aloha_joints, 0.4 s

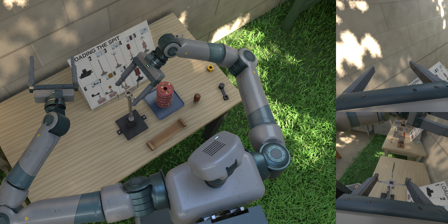R joints 82 12 -65 98 -72 68 -27, 493 192 1091, -28 72 -64, 93 36 0, 98. L joints 37 87 -18 134 33 -46 -127, 618 430 1232, 99 -9 -7, -10 -98 -20, 128. Torso joints 653. Base. Camera -117 276 2338, 36 -16 -92, -27 -96 6
[0.639, 1.513, -0.309, 2.347, 0.569, -0.809, -2.216, 1.00, 1.433, 0.208, -1.135, 1.712, -1.262, 1.195, -0.479, 0.77, 0.653, 0.000, 0.000, 0.000]

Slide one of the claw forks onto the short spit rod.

[0.638, 1.515, -0.309, 2.347, 0.568, -0.808, -2.214, 1.00, 1.374, 0.223, -1.158, 1.729, -1.296, 1.164, -0.511, 0.69, 0.653, 0.000, 0.000, 0.000]
